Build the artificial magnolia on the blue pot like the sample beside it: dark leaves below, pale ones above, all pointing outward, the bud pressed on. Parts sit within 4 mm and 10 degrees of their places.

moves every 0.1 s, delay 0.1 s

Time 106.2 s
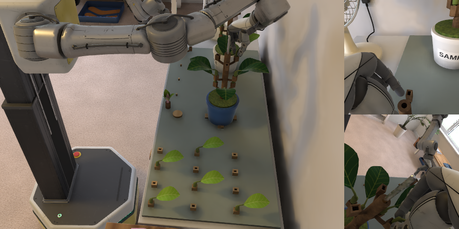C543 R555667508505600505436499577000t516538634i518560635m507549567r489546560e495619449 L511727621519589458409500460023t514477634i516422635m507453580r489456571e412646678

Rt500508497
Rt500507498i501493498
Rt500503499i500497499
R498500499t500499500i500500499
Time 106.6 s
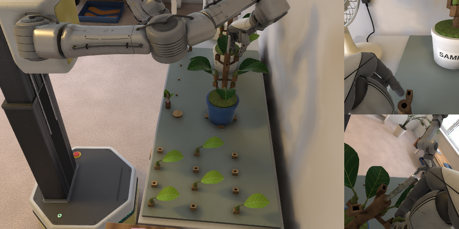C543 R555667508505600505436499577001t516538634i518560636m507549567r489546560e495619449 L511727621519589458409500460023t514477634i516422635m507453580r489456571e412646678

Ri500501500
Rt500499500
Rt500499500i500501500
Rt500498500i500502500
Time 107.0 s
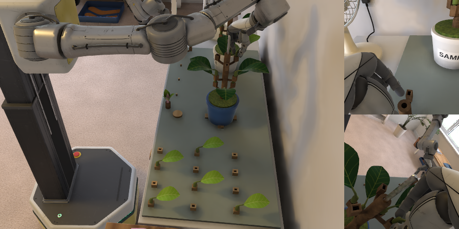C543 R555668508505600505436499577003t516536634i518562636m507549567r489546560e495619449 L511727621519589458409500460023t514477634i516422635m507453580r489456571e412646678

Rt499495500i499507500m500500502r500499502
R499498498t499493500i499509500m500499505r500499505
R499491498t499495500m500497506r500497507e501493508
R499482498t500498500i499504500m500500505r500498507
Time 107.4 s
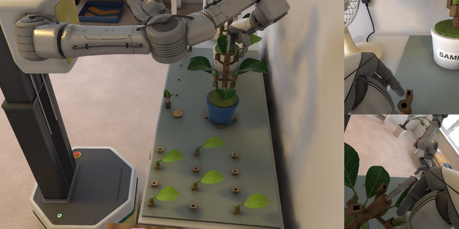C543 R556667508505600505436499577012t515530634i517569636m507548571r490545564e495619449 L511727621519589458409500460023t514477634i516422635m507453580r489456571e412646678

R502478493500502500500m500501505r500499505
R506481486499506501500m499501504r500500503
R509489472498512503500r500500502
R509498459497517505500m500500502
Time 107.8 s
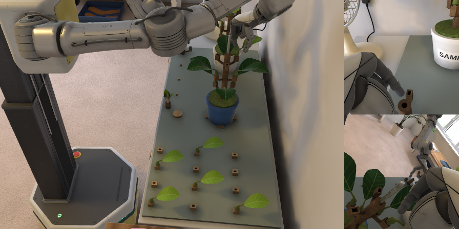C543 R558660505504600504440499580014t515529634i516572636m507548577r490544570e495614450 L511727621519589458409500460023t514477634i516422635m507453580r489456571e412646678

R497510449498517505500m500500502e490503459
R481517448498514503500m500500502
R464523452499509502500m500500502
R453526459500505501500
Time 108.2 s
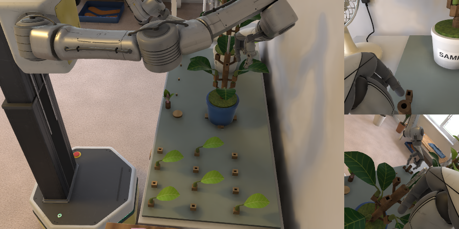C543 R553666482499600500460500592014t515529634i516572636m507547579r489543571e487615426 L511727621518589458409500460023t514477634i516422635m507453580r489456571e412646678

R449531465501502500500m500500501e467511439
R450535468e466510448
R455542470501501500500e468513457
R461548472e472517466
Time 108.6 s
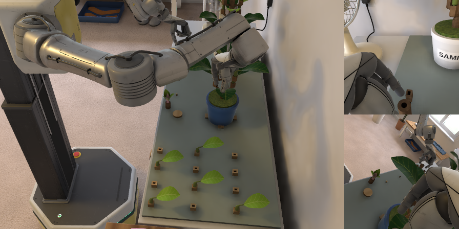C543 R533680469499600500463500593014t515529634i516572636m507547580r489543571e473619402 L511727621519589458409500460023t514477634i516422635m507453580r489456571e412646678

R468554475501502501500e476521474
R474558477501503501500e482524481
R481562480501504500500e487527487 Le501501500
R487564483500505500500e492530493
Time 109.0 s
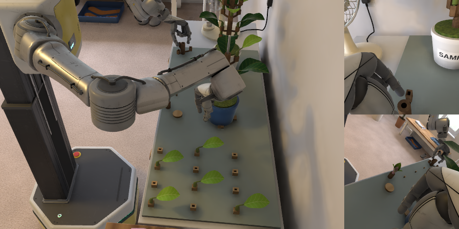C543 R522704460499600501467498594014t515529634i516572636m507547580r489543571e464629393 L511727621519589458409500460023t514477634i516422635m507453580r489456571e412646678

R493563487500504500500e497533499
R496560491500503500500e501533504
R498549495500502499500e503527506
R499534498e505519507
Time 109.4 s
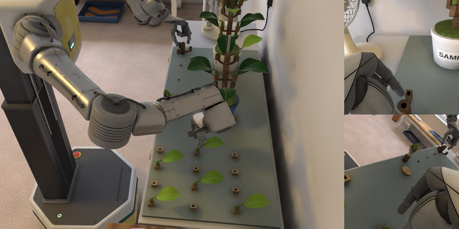C543 R520727456498600502471498596014t515529634i516572636m507547580r489543571e463639393 L511727621518589458409500460023t514477634i516422635m507453580r489456571e412646678

R499517499
R498505500
hold
R499499500
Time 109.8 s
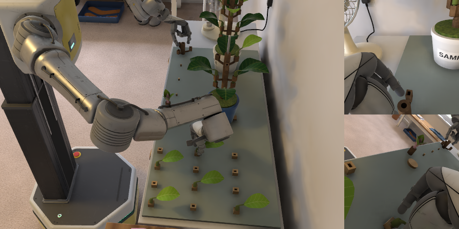C543 R520734455499600502472498596014t515529634i516572636m507547580r489543571e464643394 L511727621519589458409500460023t514477634i516422635m507453580r489456571e412646678

hold
hold
R500499500
R500499501
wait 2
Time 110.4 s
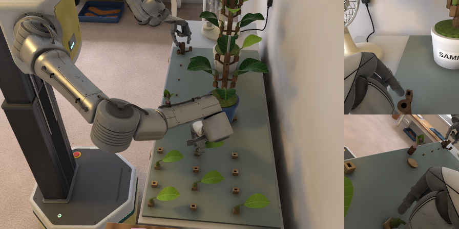C543 R521734456499600502472498596014t515529634i516572636m507547580r489543571e464644394 L511727621519589458409500460023t514477634i516422635m507453580r489456571e412646678

hold
R499502498500501500500t500502500i500497500
R499504498t500504500i500494500
R499503498500501501500
Rt501504501i501494500
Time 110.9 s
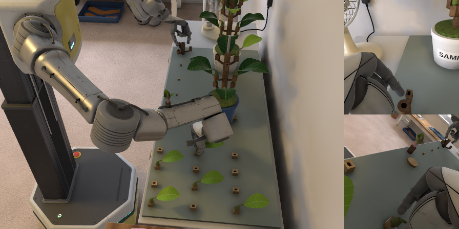C543 R521735455499600501472498596010t515532634i516568636m507547580r489543571e464644395 L511727621519589458409500460023t514477634i516422635m507453580r489456571e412646678

Ri501494500
Rt501504500i501494500
Rt501506500i500494500
Rt501506500i500496500
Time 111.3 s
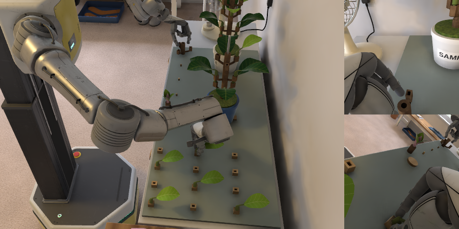C543 R521735455498600501473498596003t516535635i517562636m507547580r489543571e464644395 L511727621519589458409500460023t514477634i516422635m507453580r489456571e412646678

Rt500503499i500495498
Rt501507497i502491496m500500498r500500498
Rt501509496i502489495m500500496r500500497
Rt501510497r500500497
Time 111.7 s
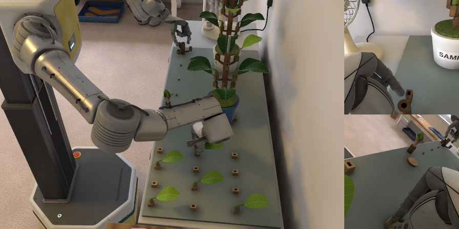C543 R521735455498600501473498596001t516537634i517560636m507547579r490543570e464644395 L511727621518589458409500460023t514477634i516422635m507453580r489456571e412646678

Rt501510497i502490497m500500497r500500497
R499498499t501510497m500500497r500500497
R499492499t501510497m500500497r500500497
R499483500t500509498i501489497m500500497r500500497
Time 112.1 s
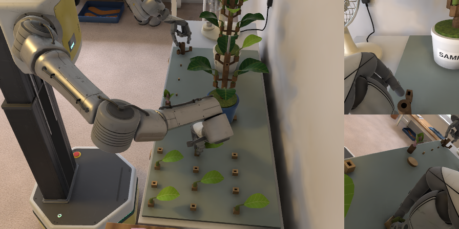C543 R521735455498600501473498596000t516538634i518560636m507548575r490544566e464644394 L511727621519589458409500460023t514477634i516422635m507453580r489456571e412646678

R499468500499501499500t500509498m500500497r500501497
R498454501499505500500t500509497i501489496m500500497r500501497e494471491
R497441507500519500500t501510497m500500497e485460484
R497435514500533500500t501510497m500500497r500501498
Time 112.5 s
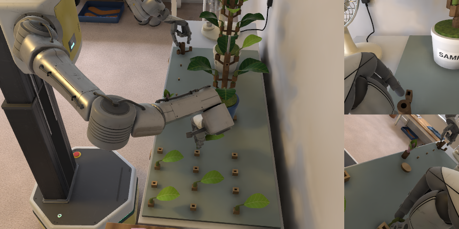C543 R521723455499600500476499597000t516537634i517559636m507548571r489544563e462637392 L511727621518589458409500460023t514477634i516422635m507453580r489456571e412646678

R502434520500539499500
R508435525500539498500
R515437529501536498500t501510497i502491497m500501499r499501499
R520440532500533497500t501510497
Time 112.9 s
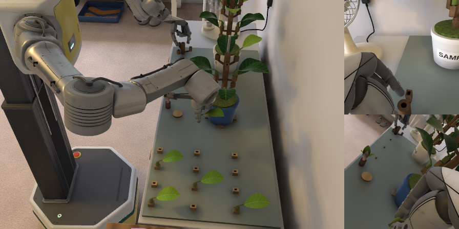C543 R522697463500600499525501597000t516537634i518559636m507548569r489545561e454618386 L511727621519589458409500460023t514477634i516422635m507453580r489456571e412646678

R525444535499532498500t500510497e516475516
R527447538499534498500t501510497e525480523
R530451540500537498500t501510497e533485531
R531457542500539499500t501510497
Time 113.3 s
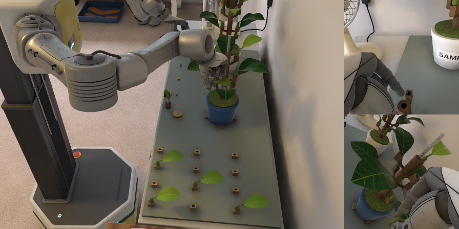C543 R532673477502600497566501575000t516537634i518559636m507549568r489546560e459607392 L511727621519589458409500460023t514477634i516422635m507453580r489456571e412646678

R529467538500536499500t501510497
R524479532500530499500t501509497
R515496519500519499500t501509497
R507509509500510500500
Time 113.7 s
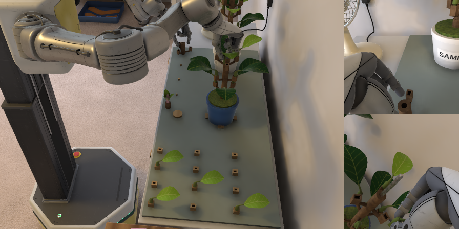C543 R544659493501600496594500534000t516538634i518559636m507549568r489546560e473603408 L511727621518589458409500460023t514477634i516422635m507453580r489456571e412646678

R502511501
hold
R499500498500500499500
hold
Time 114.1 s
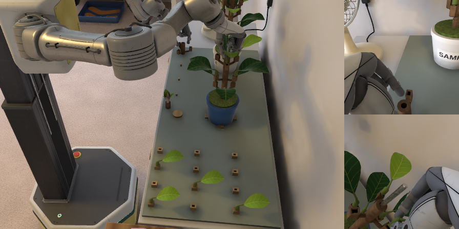C543 R546662495501600496597500526000t516538634i518559636m507549568r489546560e477604411 L511727621519589458409500460023t514477634i516422635m507453580r489456571e412646678

hold
hold
hold
R498500498
R498500497
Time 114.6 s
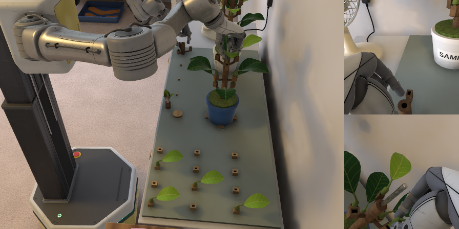C543 R546662495501600496597500526000t516538634i518559636m507549568r489546560e477605411 L511727621518589458409500460023t514477634i516422635m507453580r489456571e412646678

hold
hold
hold
R499500499
R500501499
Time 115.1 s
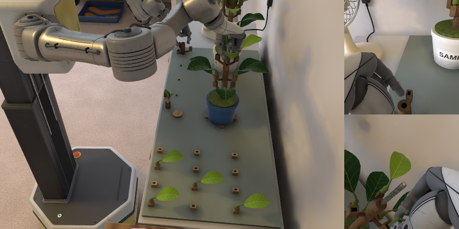C543 R546662495501600496597500526000t516538634i518559636m507549568r489546560e476605411 L511727621519589458409500460023t514477634i516422635m507453580r489456571e412646678

R500502499
R500504499
R499504499
R499504499
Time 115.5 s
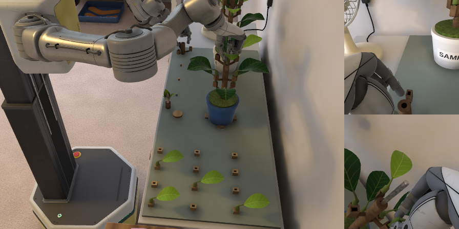C543 R546664495501600496597500526000t516538634i518559636m507549568r489546560e477605411 L511727621519589458409500460023t514477634i516422635m507453580r489456571e412646678

R499504499
R499504499
R499504499
R499504499
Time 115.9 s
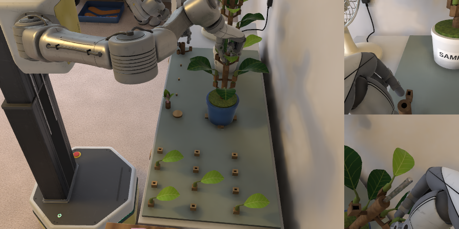C543 R546666495501600496597500526000t516538634i518559636m507549568r489546560e477607411 L511727621519589458409500460023t514477634i516422635m507453580r489456571e412646678

R499503498
hold
hold
hold
R499500499t501504499i500495498
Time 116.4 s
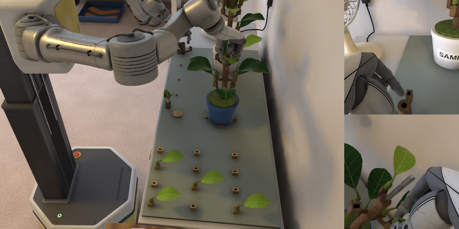C543 R546667495501600496597500526000t516538634i518559636m507549568r489546560e477608411 L511727621519589458409500460023t514477634i516422635m507453580r489456571e412646678

Rt500499500i500499500
R499500499i500501500
hold
Rt500500499i500501500
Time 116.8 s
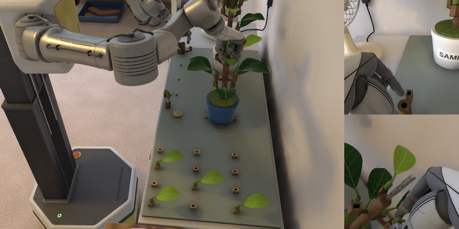C543 R547667495501600496597500526003t516536634i518561636m507549568r489546560e477608411 L511727621518589458409500460023t514477634i516422635m507453580r489456571e412646678

Rt500499500i500501500
R498499499t499495500i499505500m500500501r500500501
R498498499t499492500i499511499m500501504r500498505
R498490499t499493500m500498507r501497507e499492502
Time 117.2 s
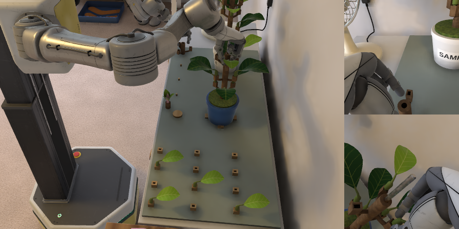C543 R546667495501600496597500526010t515531634i517566636m507549569r489546562e477608411 L511727621519589458409500460023t514477634i516422635m507453580r489456571e412646678

R497480497500501500500t499497501i499506500m500496506r501498507e497485502
R494470491499504500500m500499506r500499506
R489465482498508500500t500502500m500500505r500500504
R483466468497515499500m500501504
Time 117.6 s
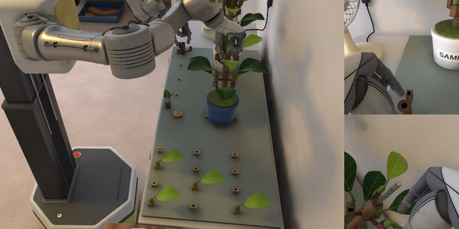C543 R545659492501600495598500522015t515528635i517572636m507546577r489543570e475603411 L511727621518589458409500460023t514477634i516422635m507453580r489456571e412646678

R478472455495523499500
R476488447494529500500e481485486
R477506445495531501500e485492488
R479524446495532502500
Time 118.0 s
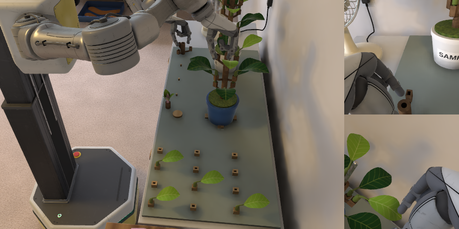C543 R535651471499599489599499484013t515530634i517572636m507547580r489543571e465595403 L511727621519589458409500460023t514477634i516422635m507453580r489456571e412646678

R481536449496531502500
R483546453496530502500
R485551456497528502500
R486554459497527502500e505524496
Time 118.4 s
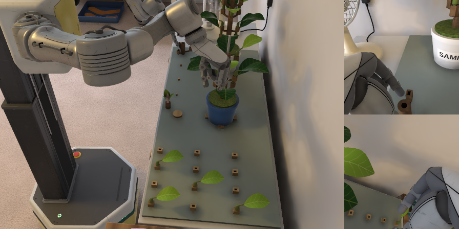C543 R529668452492599487583500445013t515530634i517572636m507547580r489543571e464601398 L511727621518589458409500460023t514477634i516422635m507453580r489456571e412646678

R487555460497527503500e505524496
R487555461497527503500e507525499
R488555462498527503500e506527498
R488555463498527503500e507529500
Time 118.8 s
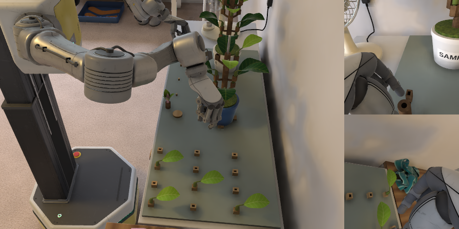C543 R523691436483598489556501417013t515530634i517572636m507547580r489543571e465611396 L511727621519589458409500460023t514477634i516422635m507453580r489456571e412646678

R488556463498529503500e508530502
R489556464497531504500
R490556467498531505500
R492556474499527506500
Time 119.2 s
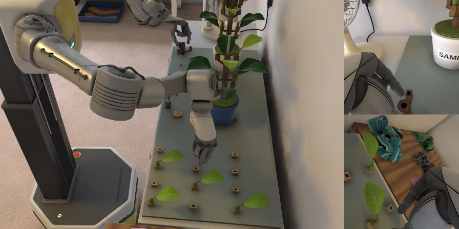C543 R519715422473596496516500401013t515530634i517572636m507547580r489543571e468624397 L511727621519589458409500460023t514477634i516422635m507453580r489456571e412646678

R495553482499521505500
R497542491499511502500e509527511
R498528497500503500500e506517508
R499513500500500499500
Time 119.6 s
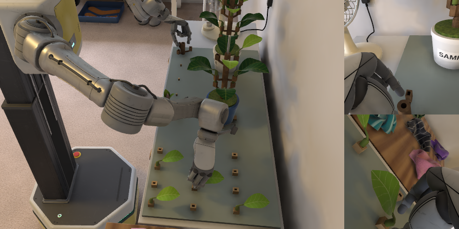C543 R517733417468595501496500400013t515530634i517572636m507547580r489543571e472636401 L511727621518589458409500460023t514477634i516422635m507453580r489456571e412646678

hold
hold
hold
hold
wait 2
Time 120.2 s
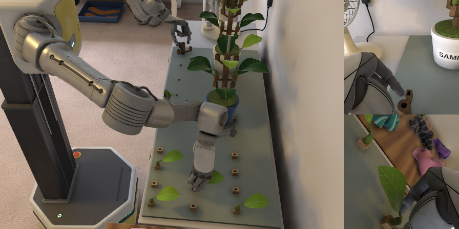C543 R517734418468595501496500400013t515530634i517572636m507547580r489543571e472637401 L511727621519589458409500460023t514477634i516422635m507453580r489456571e412646678

R499498500
hold
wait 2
R499502500500500501500t501503500i500496500
R499505499501500501500t501504500i500494500
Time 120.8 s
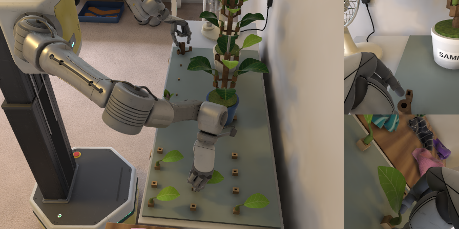C543 R517734418468595501496500400013t515530634i517572636m507547580r489543571e472636401 L511727621519589458409500460023t514477634i516422635m507453580r489456571e412646678

R499504499i500494500
Rt501504500i501494499
Ri501494500
Rt500503500i500495500
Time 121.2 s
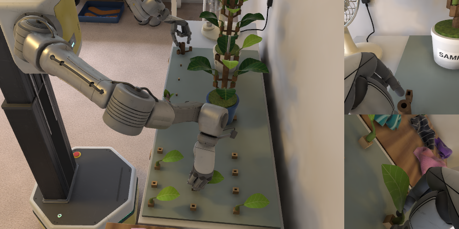C543 R517735418467595502496501400003t516535634i517563635m507547580r489543571e472637402 L511727621519589458409500460023t514477634i516422635m507453580r489456571e412646678

Rt500503500i500495500
Rt501504500i500499499
Rt500503499i501495498
Rt500507498i501491497m500500497r500500498
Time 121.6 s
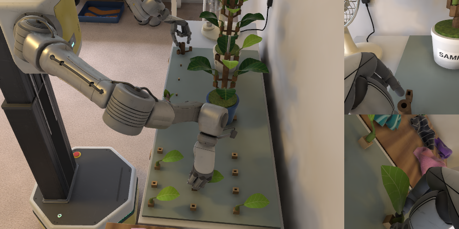C543 R517735418467595502496501400001t516537634i517562636m507547580r489543571e472637402 L511727621518589458409500460023t514477634i516422635m507453580r489456571e412646678

Rt501508497i502489497r500500497
Rt501509497m500500496r500500497
Rt501508498m500500497r500500497
R499498500t500508498m500500497r500500497
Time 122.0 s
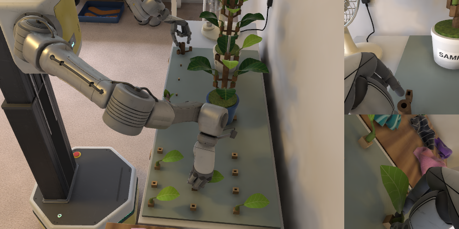C543 R517735418467595502496501400000t516537634i518560636m507547575r489543567e472637402 L511727621519589458409500460023t514477634i516422635m507453580r489456571e412646678

R499492500t500508498m500500497r500500497
R499483500
R499468501500499500500t500508498m500500497r500501497
R500455503500495501500
